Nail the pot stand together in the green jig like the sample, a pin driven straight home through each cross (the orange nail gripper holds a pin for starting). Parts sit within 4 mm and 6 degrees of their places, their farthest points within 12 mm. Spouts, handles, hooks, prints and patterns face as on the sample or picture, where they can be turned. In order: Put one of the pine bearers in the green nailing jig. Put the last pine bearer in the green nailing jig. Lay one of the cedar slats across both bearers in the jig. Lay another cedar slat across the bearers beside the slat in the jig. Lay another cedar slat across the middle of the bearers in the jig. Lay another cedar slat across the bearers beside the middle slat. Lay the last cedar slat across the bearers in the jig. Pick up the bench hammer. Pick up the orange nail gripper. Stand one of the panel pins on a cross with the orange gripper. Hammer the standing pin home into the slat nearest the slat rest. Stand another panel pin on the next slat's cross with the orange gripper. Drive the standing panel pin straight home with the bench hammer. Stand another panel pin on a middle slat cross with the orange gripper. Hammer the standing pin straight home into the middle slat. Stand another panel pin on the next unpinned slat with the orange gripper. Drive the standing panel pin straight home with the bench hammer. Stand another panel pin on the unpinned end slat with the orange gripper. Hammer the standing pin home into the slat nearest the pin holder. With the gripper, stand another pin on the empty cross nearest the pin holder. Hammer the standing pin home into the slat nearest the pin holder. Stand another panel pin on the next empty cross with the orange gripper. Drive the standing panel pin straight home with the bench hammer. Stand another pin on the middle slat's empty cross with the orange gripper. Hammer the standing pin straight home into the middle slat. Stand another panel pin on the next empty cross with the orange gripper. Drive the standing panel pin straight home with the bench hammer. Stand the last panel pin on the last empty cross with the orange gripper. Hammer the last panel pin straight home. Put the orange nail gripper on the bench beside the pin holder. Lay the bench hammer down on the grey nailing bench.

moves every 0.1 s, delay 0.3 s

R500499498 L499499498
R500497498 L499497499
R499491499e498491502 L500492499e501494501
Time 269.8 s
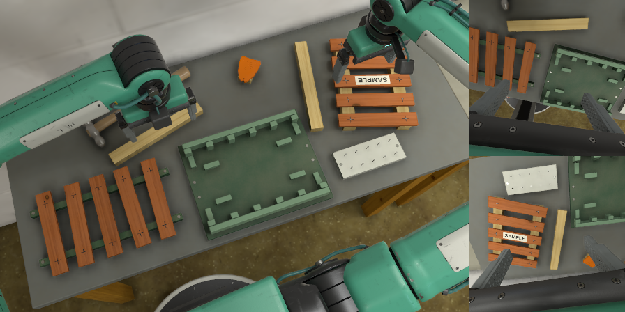C570 R567699370500600499408499462110e624647297 L467698338499600500593501538110e385656294

R499484499e498483502 L500485498e501486501
R499478498e499478502 L499478498e501480501
R500473497e499476501 L499473498e502477500
R500473498e498476501 L500473498e502477501
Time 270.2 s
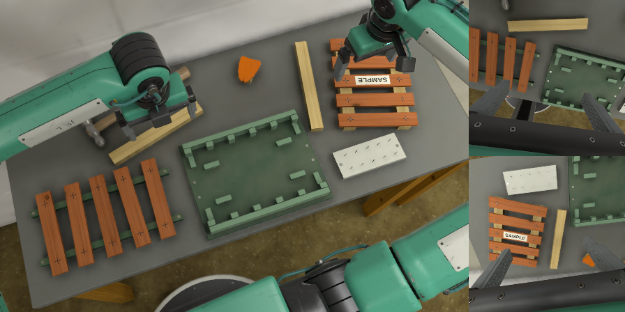C570 R567696370500600499408499462110e624644297 L467695338499600500593501538110e385653294

R500475499e498476502 L500475498e502478501
R499476499e498477502 L499477499e501479501
R499478499e499478502 L499479499e501480501
R499479498e499478502 L499479498e501480501
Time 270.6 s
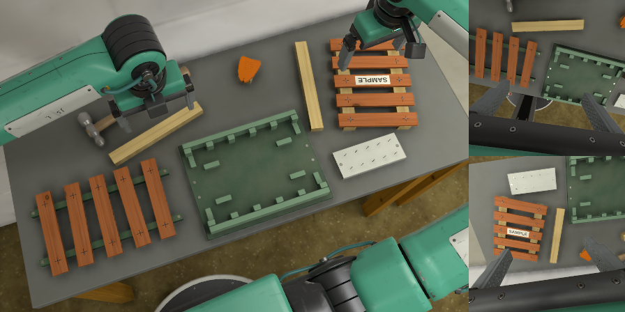C570 R567686370500600499408499462110e624636297 L467685337499600500593501538110e386645293

R500478498e499478501 L500478498e501480501
R500477498e499478501 L500478498e501480501
R500478498e499478502 L500478498e501480501
R499479498e499478502 L499479499e501480501
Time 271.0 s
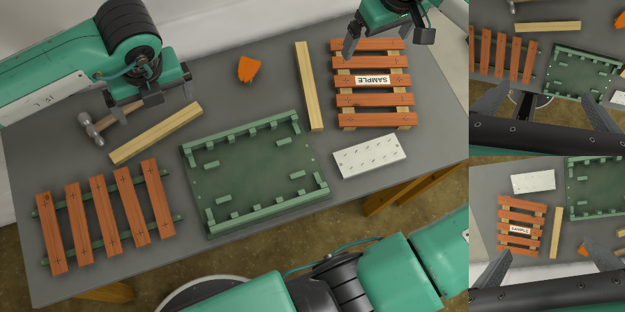C570 R567677370500600499408499462110e624627297 L467676338499600500593501538110e386636293

R499482498e499479502 L499482499e500482501
R499489498e499486502 L499490498e500489501
hold
hold
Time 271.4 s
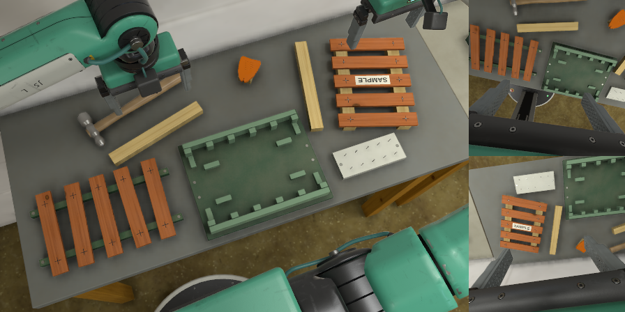C570 R567668370500600499408499462110e624618297 L467667338499600500593501538110e386626293

hold
hold
R500498498
B499498500
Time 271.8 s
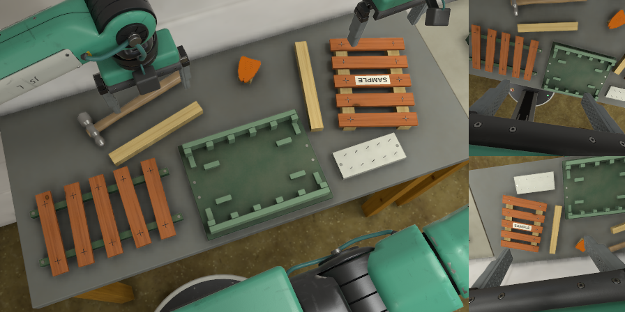C570 R567667370500600499408499462110e624614297 L467666338499600500593501538110e385623294

B497490502
B493479504
B489467506
B485456508
B483449509
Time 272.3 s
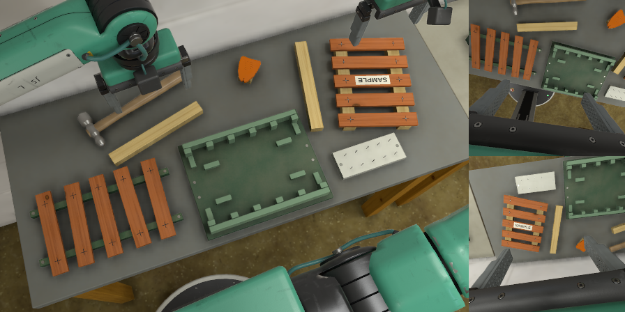C570 R568666371500600499408500461110e626615297 L468666338500600500592500538110e387623294

B481444510
B480442511
B480442511
B482445510
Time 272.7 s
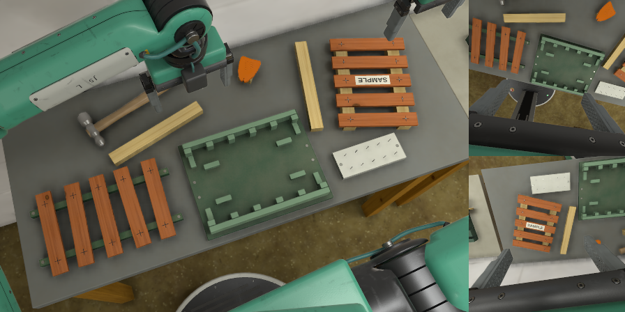C570 R586667374500600499409499459110e642615302 L487666338499600500592501540110e404623293

B484451509
B486459508
B489468506
B493479503
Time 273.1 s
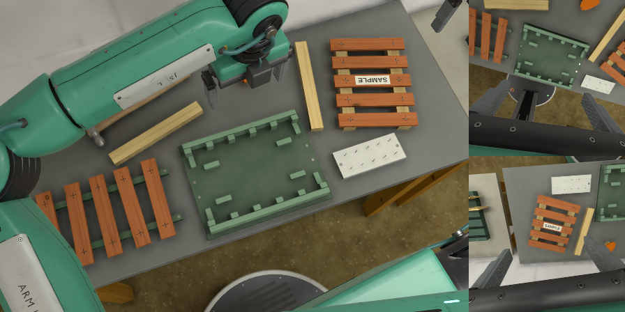C570 R606667379499600499410499456110e665614308 L509666340499600500590501543110e427623292

hold
hold
hold
hold
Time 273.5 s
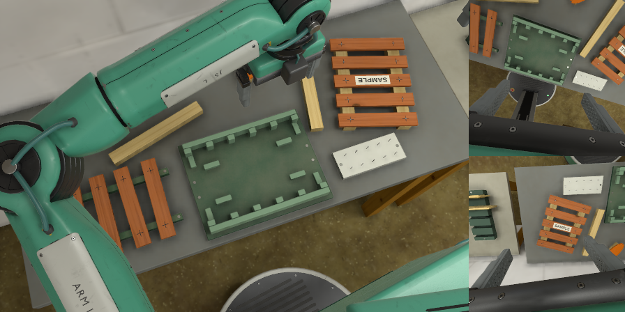C570 R617667381499600499411499455110e678614313 L519666341499600500590501544110e440623291

hold
hold
hold
hold
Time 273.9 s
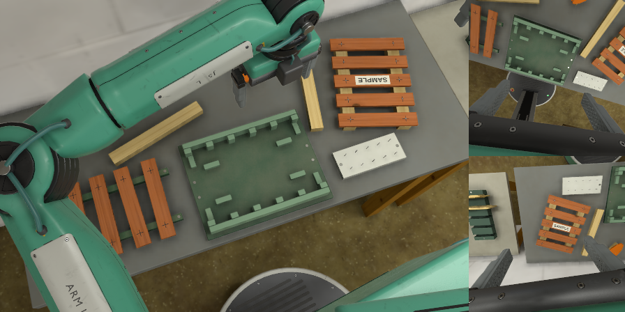C570 R615666381500600499411500455110e678614313 L518666341499600500590501545110e440623291

hold
hold
hold
L502499498500500499500
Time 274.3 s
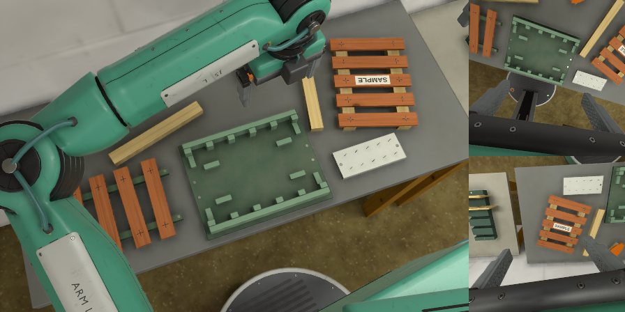C570 R616667381500600499411499455110e679614312 L519666341499600500590501544110e441623291

L504500497499499497500
L507502496499498494500e499504501
L511502495498497491500e498504500
L516502494497496488500e497505500
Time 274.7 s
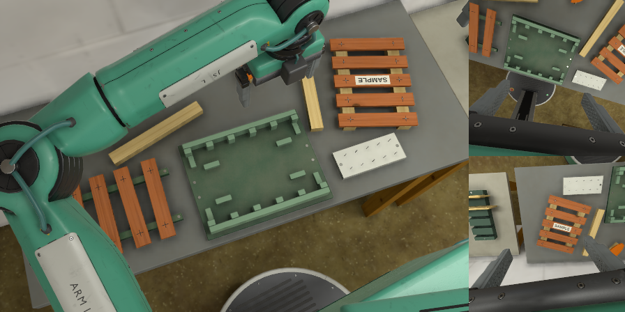C570 R616667381500600499411499455110e679614312 L520666341501600499589500545110e441624292

L521502493495494485500e496509501
L525500492494492482500e495511501
L528497491492491479500e494511500
L530493491491489477500e493512499
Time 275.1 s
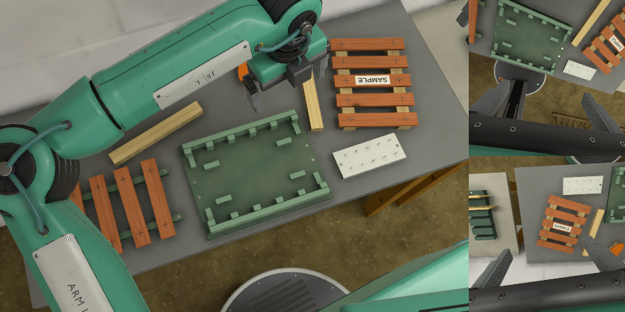C570 R616667381500600499411499455110e679614312 L525667340515599496586489549110e439625291

L532489492489487475500e492514499
L533483495487485473500e492515499
L531476498484482471500e490517498
L528471503481480470500e489519497
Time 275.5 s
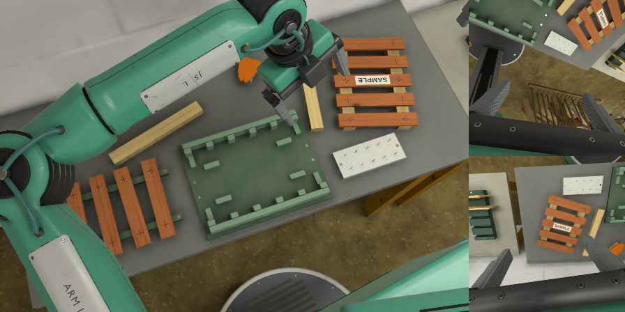C570 R616667381500600499411499455110e679614312 L538666337545588489571472564110e436629291

L523466509478478469500e488520496
L516463515475476468500e487522495
L508461523473474467500e488522495
L498462532470473467500e489524495
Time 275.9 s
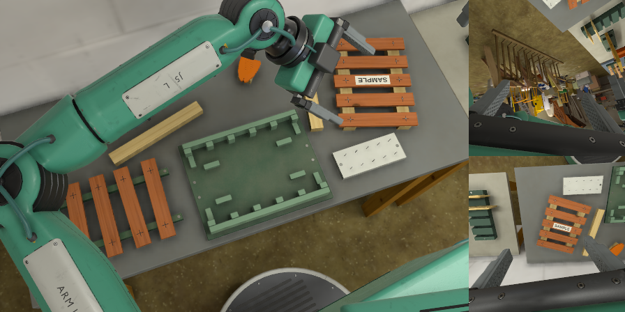C570 R616667381500600499411499455110e679614312 L551656337580558487537468587110e432635289

L487467540467472468500e489524494
L476475547463471468500e487525492
Re498496502 L465486552461470468500e488525492
L456500553460470470500e489525491
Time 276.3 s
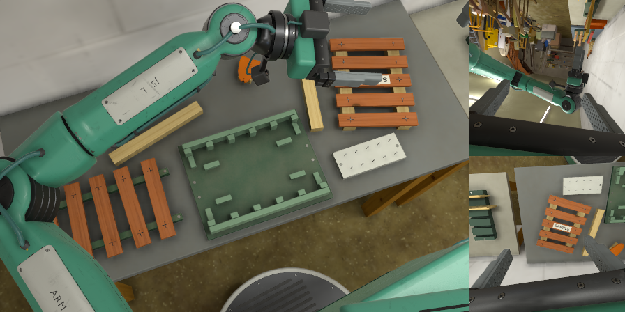C570 R616667381500600499411499455110e679615312 L553640349599514508492502600110e427643287

L448517553458470471500
L442530549457470471500e490525490
L439546541456470473500
L440562530455471476500
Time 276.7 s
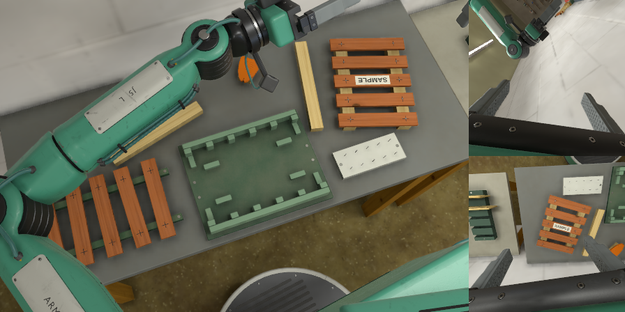C570 R616667381500600499411499455110e679614312 L538636371586489550468564569110e421653283

L442571517456471478500e491523488
L445579504456472480500e492524488
L449582490457473482500e492521487
L451578479459474487500e492513488
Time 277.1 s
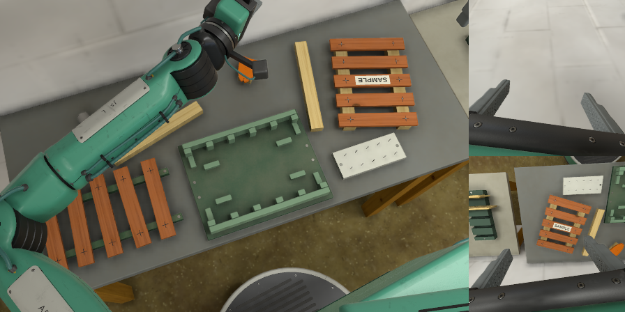C570 R616667381500600499411499455110e679614312 L513658388554508584484599501110e416661278

L446571471462476492500e490508486
L440560467465478497500e488507483
L437550462468480501500e488503483
L443541458470482502500e489499485
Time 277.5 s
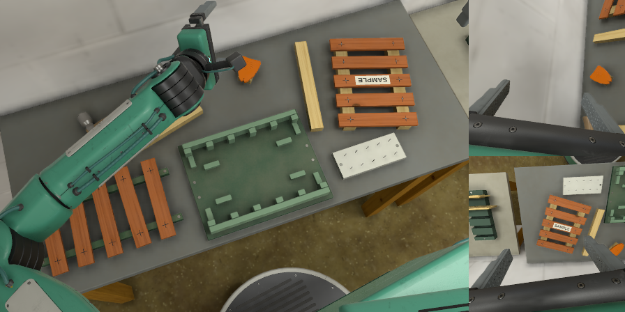C570 R616667381500600499411499455110e679614312 L491692384526552581518580443110e413670272

L450535454471484501500e489500484
L459527453473487501500e491501486
L465521454476490501500e493502488
L470515457478492500500
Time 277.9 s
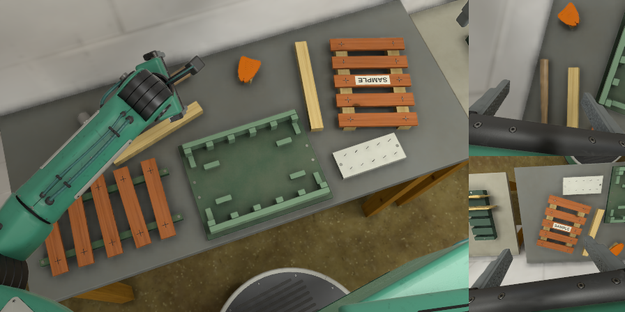C570 R616667381500600499411499455110e679614312 L464715365505587549541543420110e406672262

L475511461480493500500
L480507466483494500500
L485504471487496500500
L488502476489497500500
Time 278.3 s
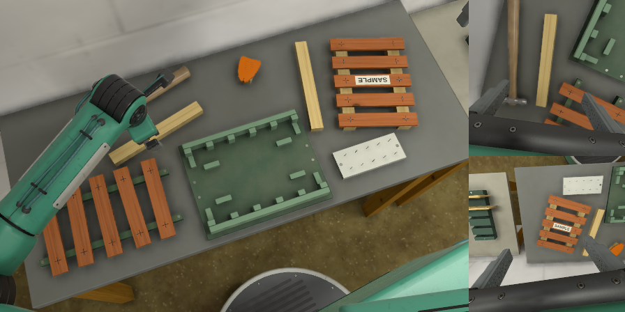C570 R616667381500600499411499455110e679614312 L452722349500598522551519416110e403672258

L492501482492498500500
L495500489495498500500
hold
L499499498
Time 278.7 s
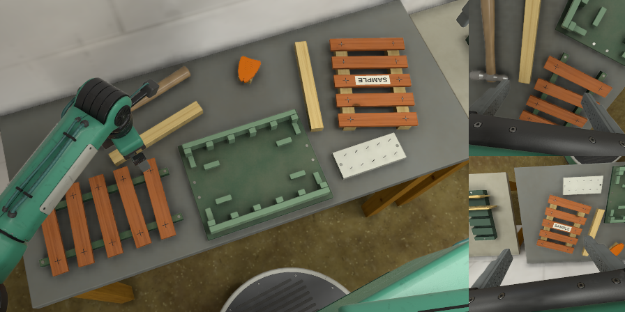C570 R616667381500600499411499455110e679614312 L446724338500600503556503417110e401671254

hold
hold
hold
hold
L499499498
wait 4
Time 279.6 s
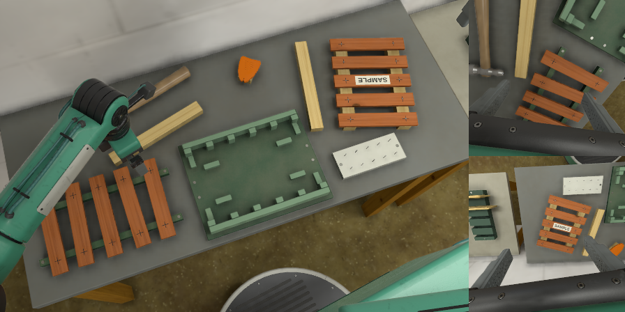C570 R616667381500600499411499455110e679614312 L445724336500600500557500418110e400671253

R501500499501499500500
R502501501503498499500
R503502503505497499500
R503502505506496499500
R504503506508495499500
R505504508510493498500e504506497
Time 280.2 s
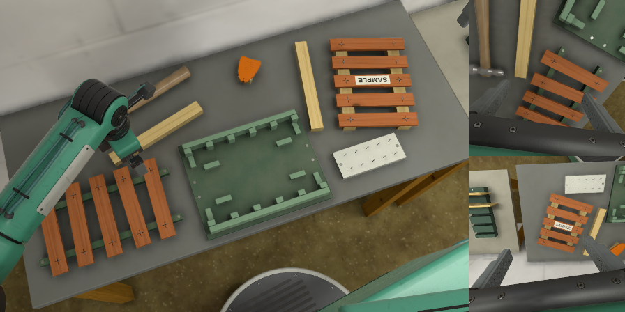C570 R617667382500600502412501453110e679615312 L445724336500600500557500418110e400671253

R505504510511491497500
R504504512513490497500
R502503514515488496500
R500501515517486495500e507514497
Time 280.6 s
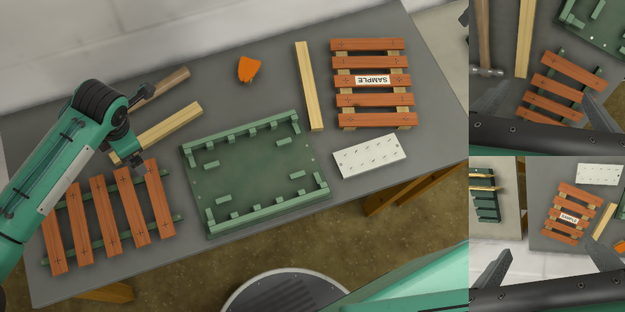C570 R619669386502599514416509446110e682619311 L445724336500600500557500418110e400671253

R497499515518485495500e506513497
R493497516520483495500e507518497 L500499498
R488494516521481493500e507521499
R482489515523480492500e506523501
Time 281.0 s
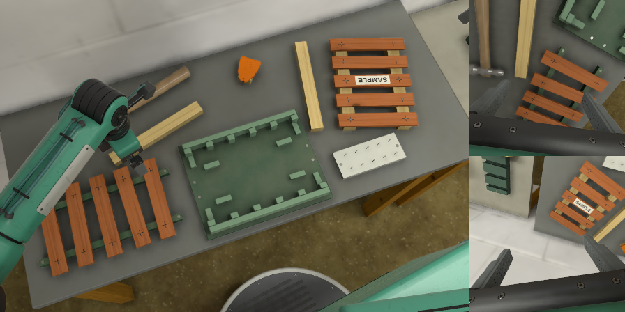C570 R619671393503593537429528436110e685625309 L445724336500600500557500418110e400671253

R476484513525478492500e504523502 L499499499
R469479510527477491500e503525504
R463474507529476490500e500528508
R458470506531474488500e500529509
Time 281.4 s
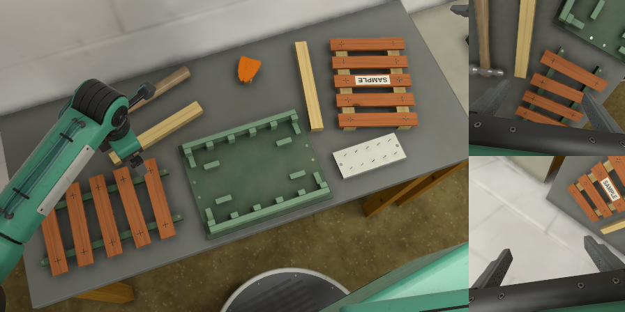C570 R613668400497577564452555432110e688633308 L445724336500600500557500418110e400671253

R456468507533473487500e497529512
R455469507535473486500e496529514
R454471506536473484500
R452477502538472481500
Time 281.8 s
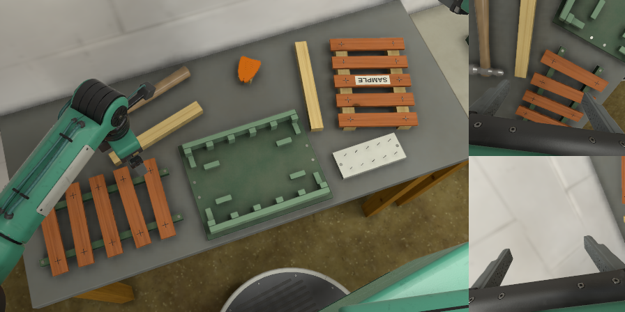C570 R597657405478545586487587452110e689643310 L445724336500600500557500418110e400671253

R450484495539472479500e491527516
R448492485541472477500e490525515
R447500474542473475500e488523516
R446512465543472474500e486523517
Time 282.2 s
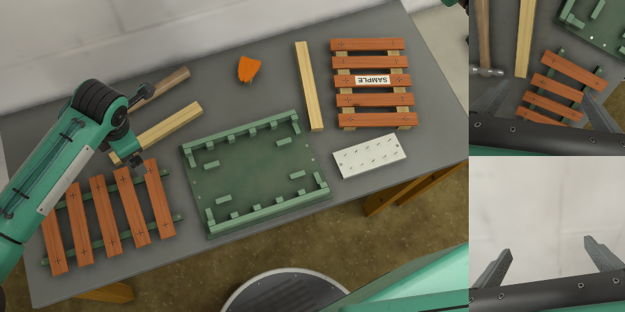C570 R574646406444503583524596513110e686657317 L445724336500600500557500418110e400671253

R448523458543472474500
R450537452544471473500
R456549449544471473500
R463559448543470473500
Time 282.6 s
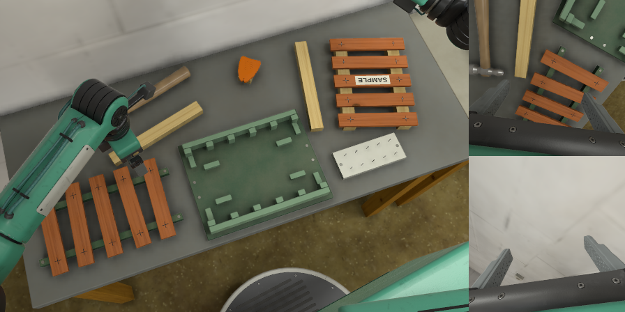C570 R554648395417488554536562570110e682664321 L445724336500600500557500418110e400671253

R472567450541469474500
R481573452540468474500
R491578457538467474500
R501578464535467475500e479511517
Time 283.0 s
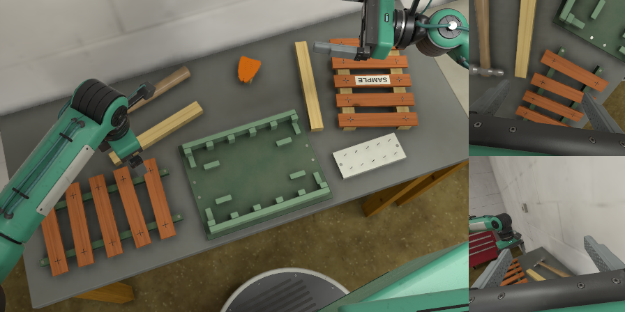C570 R536670374400504508508494599110e675673328 L445724336500600500557500418110e400671253

R509577472533467475500e479509517
R516570480530467475500e478508517
R521561489528468475500e476505518
R522544500524472476500e477499519
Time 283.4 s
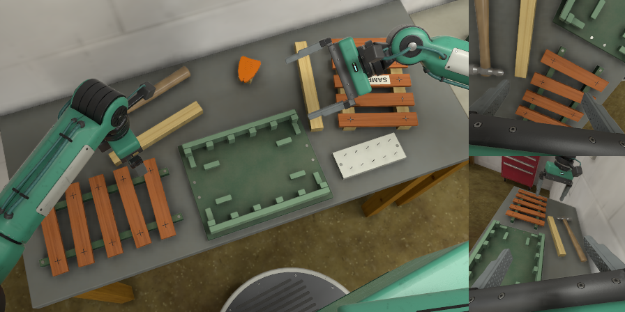C570 R533703357414544475453450573110e668679334 L445724336500600500557500418110e400671253

R519526509520479478500e477493520
R516512515516486481500e480489518
R513504517514489483500e482488516
R513500517513491485500e483488514
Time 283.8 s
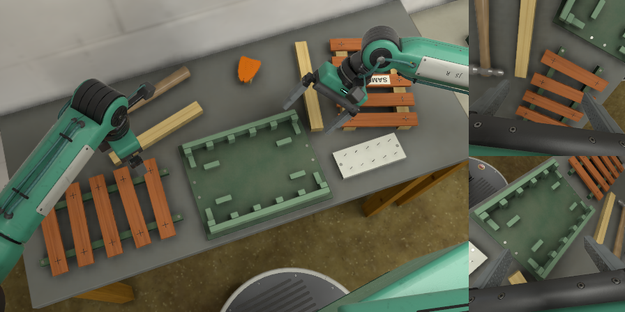C570 R541726354449580468414455523110e659681341 L445724336500600500557500418110e400671253

R512498517512493486500e486489512
R511496517511494487500e487489511
R510494516510495489500e487488510
R510493515509496490500e490488508
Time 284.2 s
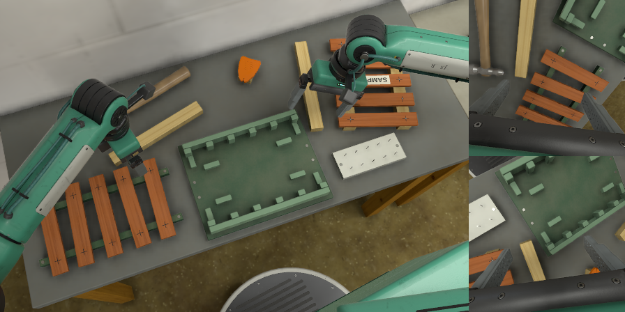C570 R548728363477596482403477499110e651674349 L445724336500600500557500418110e400671253

R509494513507497491500e490491507
R507494511506497493500e491492506
R506494508505498494500
R505495506504499495500
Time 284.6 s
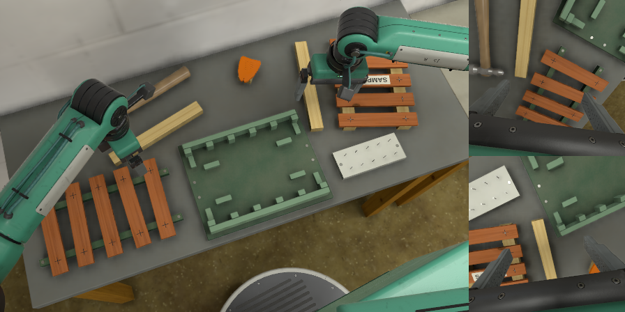C570 R552726369491599493401491491110e648670351 L445724336500600500557500418110e400671253

R503497503503499497500
R501498502
hold
hold
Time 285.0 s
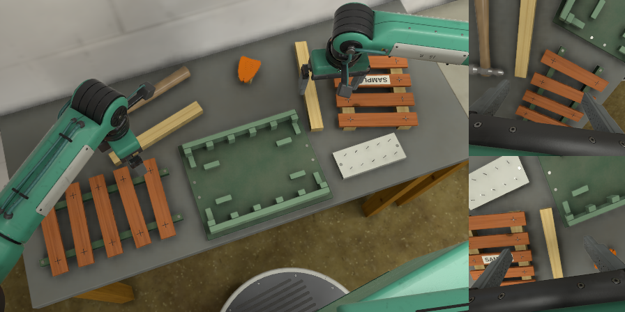C570 R554725373500600499401500488110e646667353 L445724336500600500557500418110e400671253

hold
hold
R500499498
R500498497
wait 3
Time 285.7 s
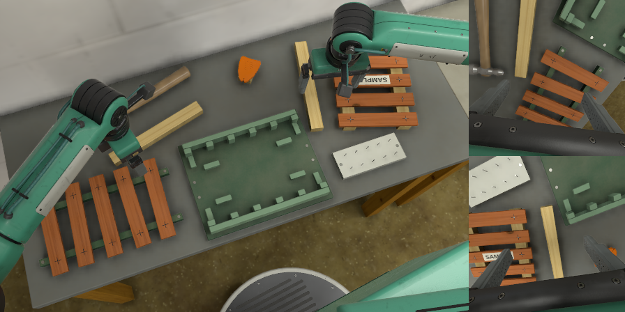C570 R554724374500600500401500488110e645667353 L445724336500600500557500418110e400671253

R500507502500501500460 L498508506500500500460
R498517505500501500460 L495517514500500500460
R497528509500500500460 L492527522500501499460
R496536511500500500466 L491533528500501499463
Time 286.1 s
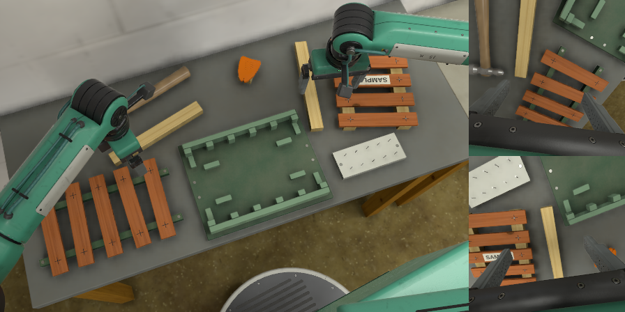C570 R554724373500600500401500488110e645667353 L445724336500600500557500418110e400671253

R497538511500500500500 L490536528
R497536509 L491534525
R498528505 L494529515
R500519501 L498522506
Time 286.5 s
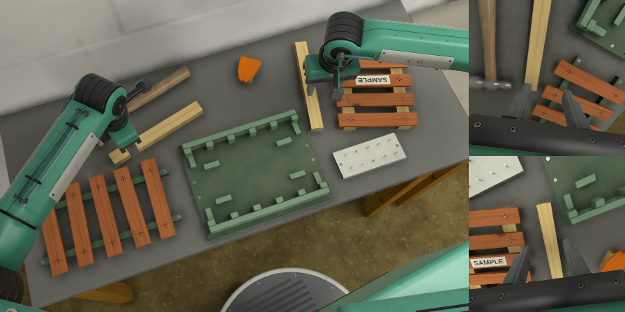C570 R553738378500600500401500489048e643672354 L441737346501600499556499417047e404676259

R500509499 L500512500
hold
hold
hold
